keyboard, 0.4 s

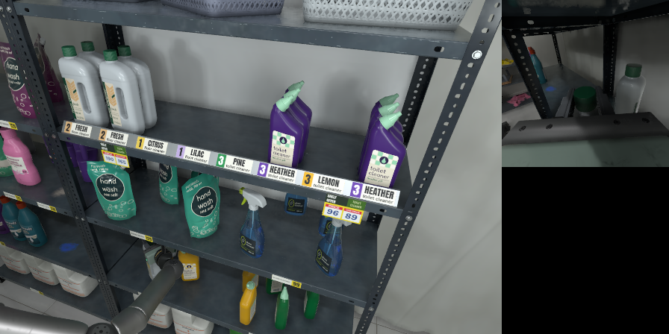R -402 992 940, -63 11 77, 77 0 63, 34. Base. Camera 1240, 2 54 84, 100 -3 0

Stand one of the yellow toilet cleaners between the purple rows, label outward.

> f1 z22
